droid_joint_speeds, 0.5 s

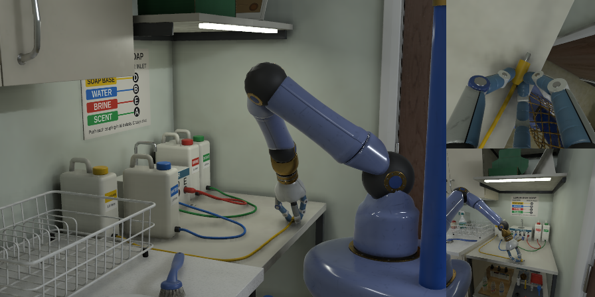R joints -28 50 -68 129 61 25 99, 373 -274 898, 1 -45 -89, -100 -1 0, 10, tips 0 -17 149, 8 9 147, -6 8 146. Torso joints 549. Camera -163 1237 1389, 45 -88 -17, -89 -45 -1

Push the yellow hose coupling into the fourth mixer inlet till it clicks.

[-0.20, -0.31, -0.29, -0.07, -0.34, 0.13, -0.28, 0.91, 0.000, 0.000, 0.000, 0.000, 0.000, 0.000, 0.000, 0.000, 0.000, 0.000]
